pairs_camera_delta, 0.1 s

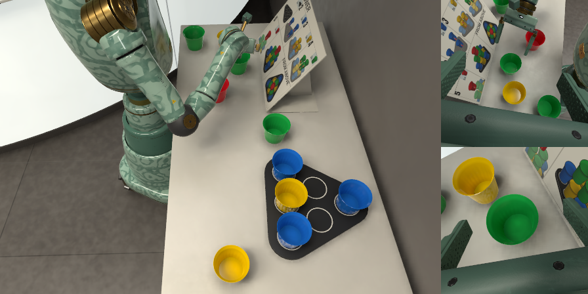R 76 -369 1147, 17 -25 95, 97 19 -13, 110. L 40 -709 1016, 11 99 12, -99 10 8, 110. Base. Camera 899, -1 -55 -83

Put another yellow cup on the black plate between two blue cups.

R: position x=-20 y=-39 z=+36 rotation rx=+0.5 ry=-2.2 rz=-3.3 | L: position x=+0 y=+0 z=+0 rotation rx=-0.1 ry=+0.0 rz=+0.0
